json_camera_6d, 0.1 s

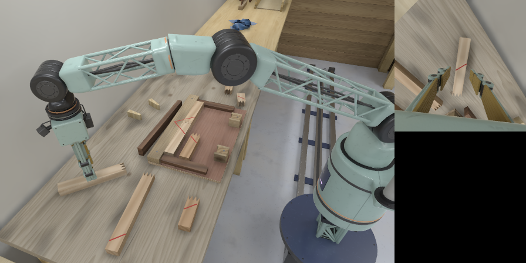R -373 121 932, 1 75 66, -42 -60 68, 65. Base. Camera 786, 0 -75 -66
{"arm": {"position": [-0.373, 0.121, 0.932], "rotation": [-0.905, 0.291, -0.310, -0.425, -0.596, 0.681], "gripper": 0.065}, "base": [0.000, 0.000, 0.000]}

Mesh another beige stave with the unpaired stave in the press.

{"arm": {"position": [-0.376, 0.126, 0.935], "rotation": [-0.909, 0.276, -0.313, -0.417, -0.604, 0.680], "gripper": 0.065}, "base": [0.000, 0.000, 0.000]}
